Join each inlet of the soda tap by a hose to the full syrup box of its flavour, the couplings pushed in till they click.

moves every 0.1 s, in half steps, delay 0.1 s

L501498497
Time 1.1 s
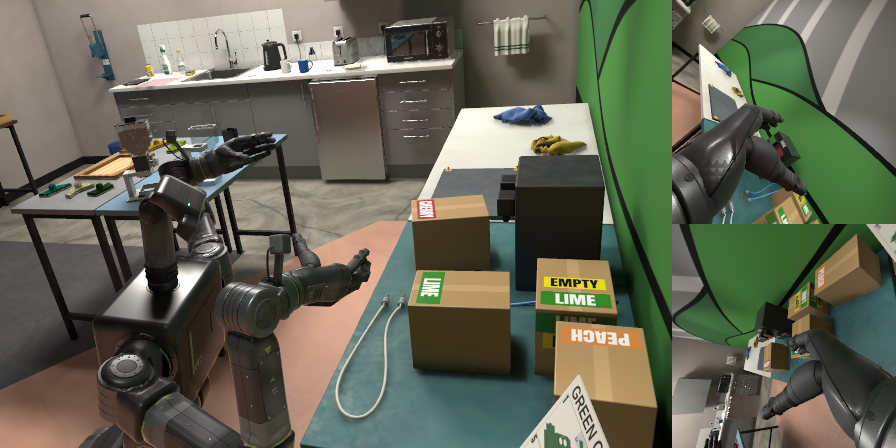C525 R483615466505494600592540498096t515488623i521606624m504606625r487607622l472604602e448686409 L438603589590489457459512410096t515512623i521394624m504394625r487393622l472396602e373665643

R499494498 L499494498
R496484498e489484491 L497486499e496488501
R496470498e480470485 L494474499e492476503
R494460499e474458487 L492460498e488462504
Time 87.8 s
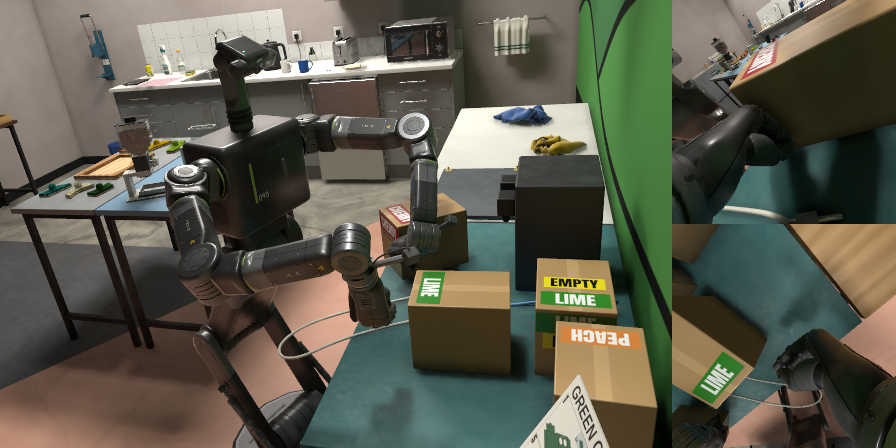C525 R505669499523553582496584446000t515547623i524550625m504547623r490543556l478542551e419635497 L526705603509596528549520415000t515451622i524449625m505464618r490457557l478458551e538619628

L486500553l500501502
L490500548t501492497i498507497m501492503r500500501
L491500540t501494498i498507498m501492504
L496502532
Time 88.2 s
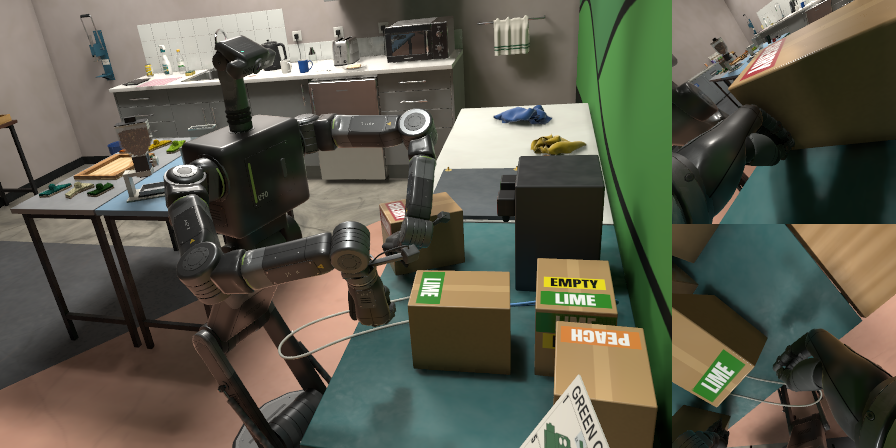C525 R505668500523553582496584446000t515547623i524550625m504547623r490543556l478542551e419635497 L523705610509595529549520415000t515451622i524450625m505463619r490458559l478460553e540618633

Lt501495498i498506498m501492504
Lt501500500i499503498m501489504r500501501l501500501
Lt500501501i499503499m501489505r500501503l501501502
Lt501497499i498505498m501491504
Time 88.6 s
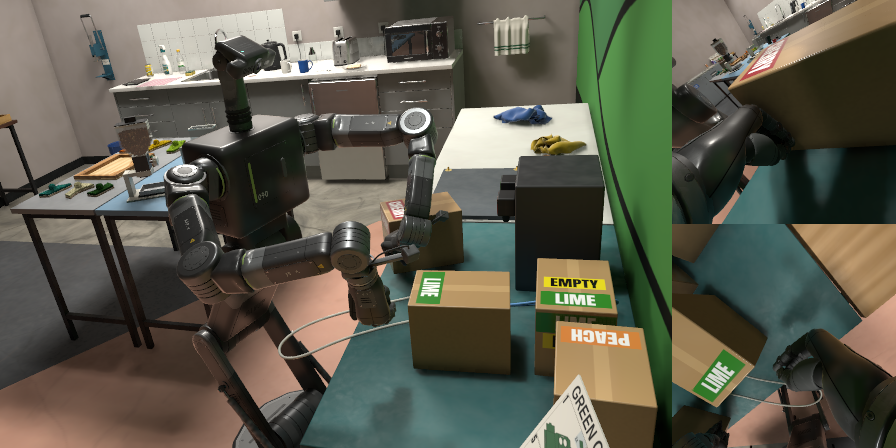C525 R505668500523553582496584446000t515547623i524550625m504547623r490543556l478542551e419635497 L523705612509595529549521415000t515451622i525448626m505462620r490459560l479460554e540618634

Lt501493497i497508497m501494503r500500501l500500501
Lt500498499i498506498m501492504
Lt501496498i498507497m501493503
L502500513r500500499l500500499
hold
Lt501492497i497508497m501494503
Lt501491496i497508497m501495502r500499499
Lt501492497l500499499
Lt501495498i498507497m501493503
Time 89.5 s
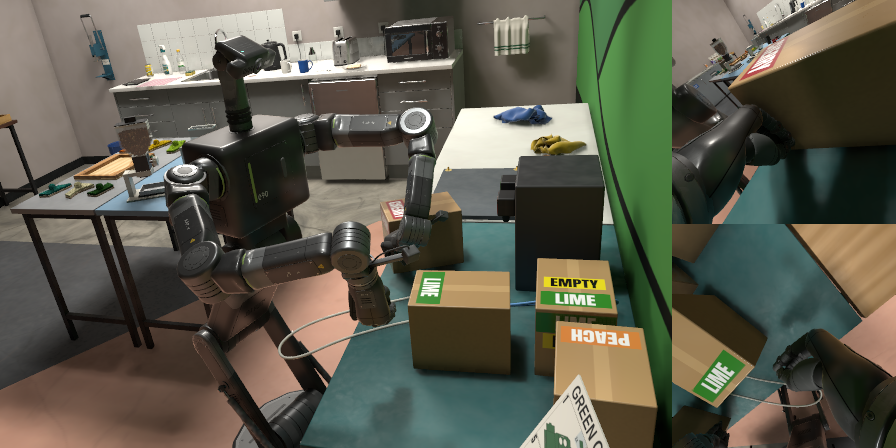C525 R505668500523553582496584446000t515547623i524550625m504547623r490543556l478542551e419635497 L522705612509595528549520415000t515450622i524448626m505462619r490458560l478460555e540618634

hold
L504496509
L505482497497502499500t501493497i497508497m501494503
L509460484493502497500t501492497
L512432475484500494500t501491496i497509496m500496502r499500499
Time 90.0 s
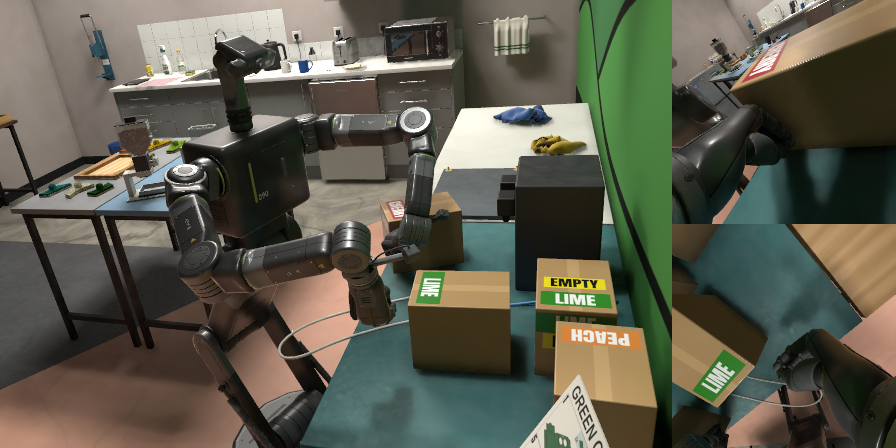C525 R505668501523553581496584446000t515547623i524550625m504547623r490543556l478542551e419635497 L523703611510595528549520415000t516450622i525448626m505460620r490458560l478459554e540618634

L513412474480498492500t501492496i497509496
L515400480478496489500t500503500i499501499m501488504r500501501l501500501e501424540
R501496504497500499500 L516396489476494487500t500519503i500489501m501477506r500501505l500500502e498422550
R509490516490500500500 L519394496475494488500t499528503i500484500m501472506r500500504l501502504
